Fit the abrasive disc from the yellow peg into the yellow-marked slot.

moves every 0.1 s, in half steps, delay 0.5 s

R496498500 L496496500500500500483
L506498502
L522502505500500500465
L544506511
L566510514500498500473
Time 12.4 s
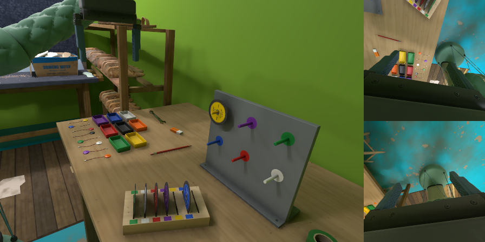C522 R367526277500600500415500448110e260490213 L460519381500600500415500448110e419474500

L584514516
L595516517500498498483
L599516517500496498500
L601516519500496498483
L599516519
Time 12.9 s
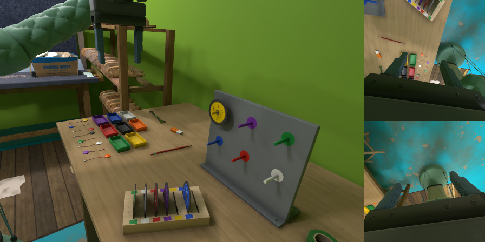C522 R367526277500600500415500448110e260490213 L469520383499600500415499447058e421476499

L603516519500498498490e545518469
L601516517
L601514517502498498500
L595514517500498498500
L586512516500496498500
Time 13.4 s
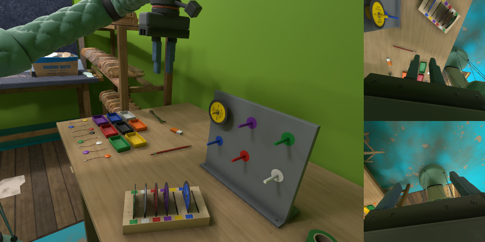C522 R367526277500600500415500448110e260490213 L496525387499600500416499445023e430481495

L568510514
L546504509
L524500505
hold
hold
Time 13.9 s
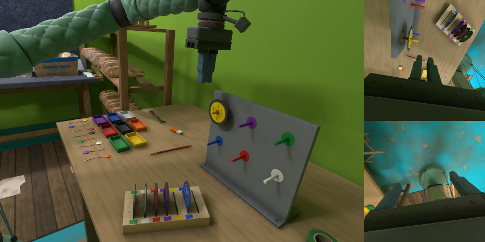C522 R367526277500600500415500448110e260490213 L522530392499600500418499443013e441487488

R498496502 L498494500500500498500
hold
L500506502
L502522504
L502532506
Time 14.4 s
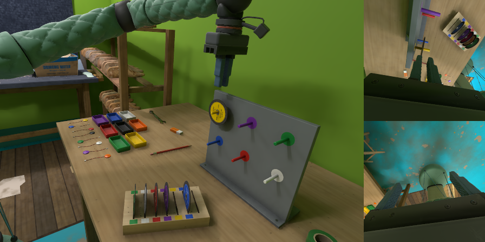C522 R367526277500600500415500448110e260490213 L529532393500600500418500443013e444489486

R496498500 L500536506500500498500
L498536504
L498534502e512510494
L498530500e512508492
L498526500
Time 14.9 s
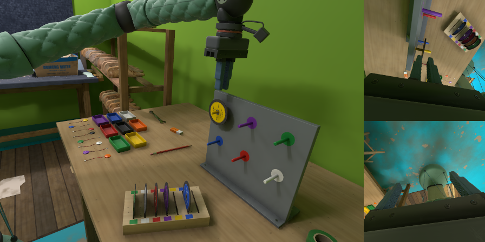C522 R368525277500600500415500448110e260490213 L530536393500600500418500443013e444490486

L496518500
hold
hold
L496494502500500500487
hold
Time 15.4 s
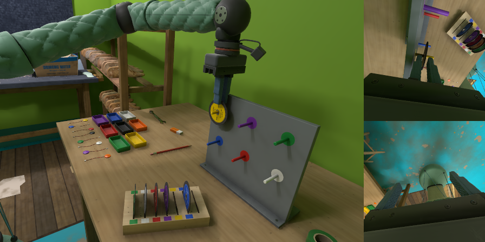C522 R367526277500600500415500448110e260490213 L531546394501600500418501443013e444490487

L498496500
hold
hold
hold
L488496494
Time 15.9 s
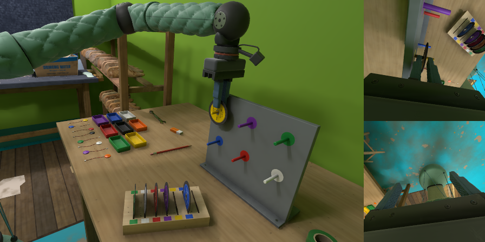C522 R367526277500600500415500448110e260490213 L531547394500600500418500443001e444491487

L476494487
L467494479
L465496477
L461498473
L455500465498502500500
L451506449498510500500
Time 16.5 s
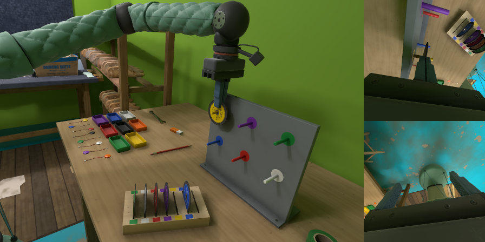C522 R368526277500600500415500448110e260490213 L529547392500600500418500443001e444490487

L448516431496520498500
L452526419496528498500
L457530413496532498500
L459534413494534498500
L459534413494534498500
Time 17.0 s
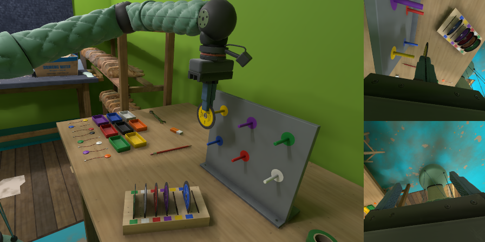C522 R367526277500600500415500448110e260490213 L518548383501600500416500445001e444491487

L466538427496530498500
L474542445496524500500
L481540467496514500500
L490530486
L494514498
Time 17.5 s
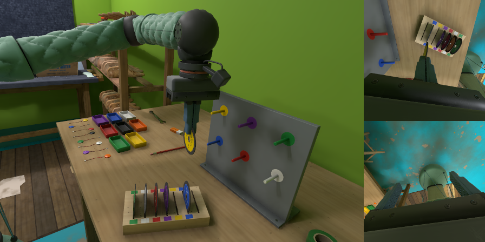C522 R368526277500600500415500448110e260490213 L507557360502600495404500472001e455505479

hold
hold
hold
hold
L498496502
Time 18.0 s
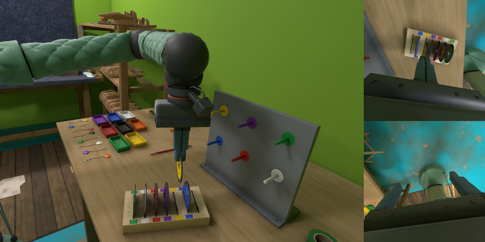C522 R367526277500600500415500448110e260490213 L504566352501600493402500483001e460513475

L496494504
L496492504
hold
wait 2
L496512502
L494530502
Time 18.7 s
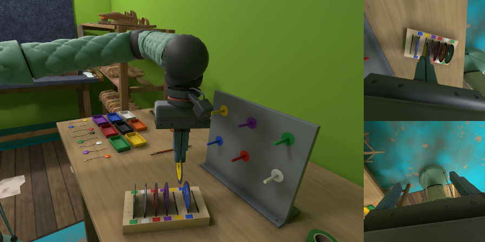C522 R368526277500600500415500448110e260490213 L504566352501600493402500482001e460513475

L494542502
L494546502
L494542502502500500500
L496530502
L498522502
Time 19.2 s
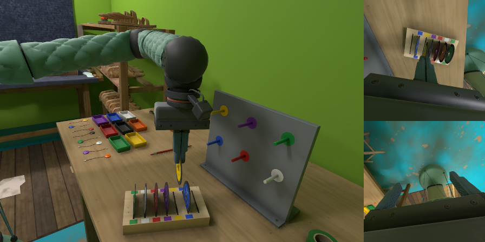C522 R367526277500600500415500448110e260490213 L503569352501600493402500482001e460512475

L498514502
hold
hold
hold
L498498500
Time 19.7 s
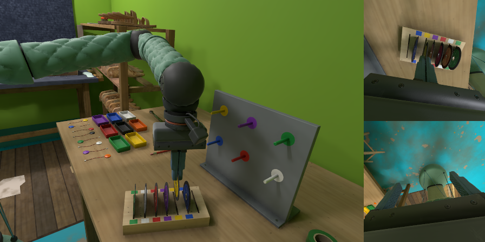C522 R368526277500600500415500448110e260490213 L503580352501600494402500482001e460513475

L498502500
L496504502
L496504502
L498502502
L498502500
L498504500
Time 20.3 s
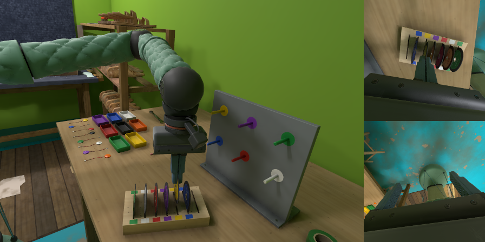C522 R367526277500600500415500448110e260490213 L503581352501600494402500482001e460513475

L496506500
L496506502
L498506502
L498506502
L496506500
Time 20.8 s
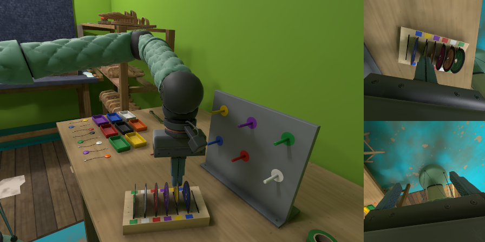C522 R367526277500600500415500448110e260490213 L503583352501600494402500482001e460514475

L496506500
L498508502
L498506502
L498504502
L496502500
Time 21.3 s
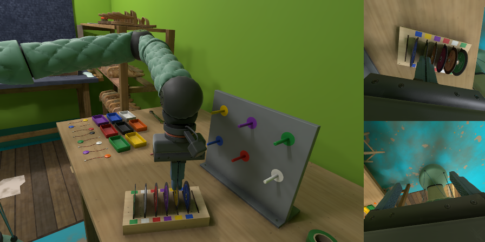C522 R367526277500600500415500448110e260490213 L503586352501600494402500482001e461514475

hold
hold
L498496502
hold
L498496502500500500512
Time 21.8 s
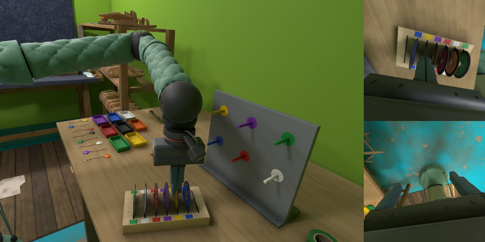C522 R367526277500600500415500448110e260490213 L503588352501600494402500482001e461514474

hold
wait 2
L496488500
L496474500
L498460500
L498450502
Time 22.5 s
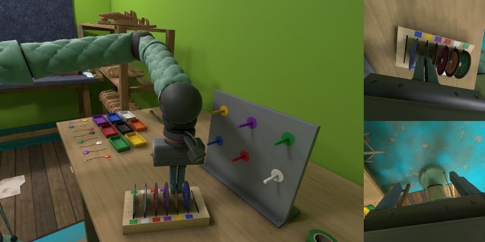C522 R367526277500600500415500448110e260490213 L503589352501600494402500482013e461514474

L498436502498500500503
L498418502
L496406500500500500540
L496408500502500500539
L498420500500500500533
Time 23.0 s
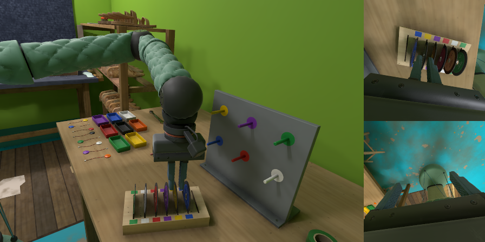C522 R367526277500600500415500448110e260490213 L503582352501600494402500482013e460513475

L498442502
L498464502
L496484502
L496494502
hold
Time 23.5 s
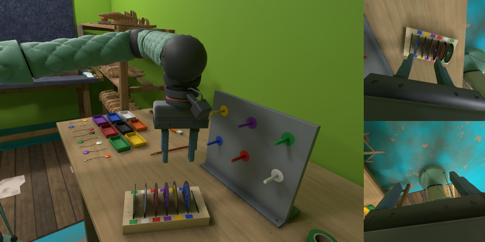C522 R367526277500600500415500448110e260490213 L503562352501600493402500482066e460513475

hold
hold
hold
hold
L496496500
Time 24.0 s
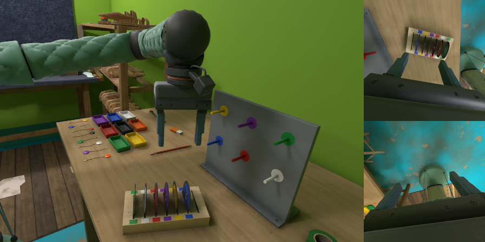C522 R367526277500600500415500448110e260490213 L503556352501600493402500482070e460514475

hold
L496498502
hold
L496496502
hold
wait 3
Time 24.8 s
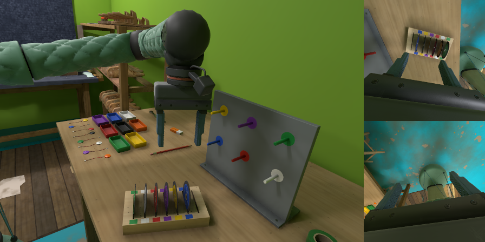C522 R367526277500600500415500448110e260490213 L503556352501600493402500482070e460514475

hold
hold
hold
hold
hold
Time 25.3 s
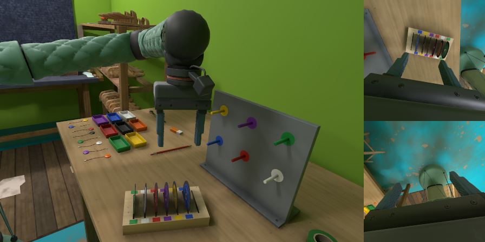C522 R367526277500600500415500448110e260490213 L503556352501600493402500482070e460514475

hold
hold
hold
hold
hold
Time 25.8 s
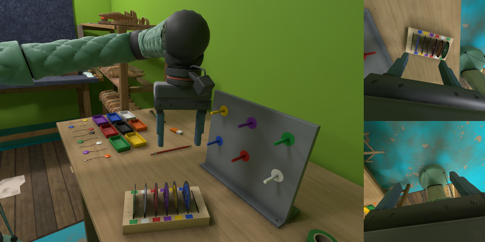C522 R367526277500600500415500448110e260490213 L503556352501600493402500482070e460514475

done
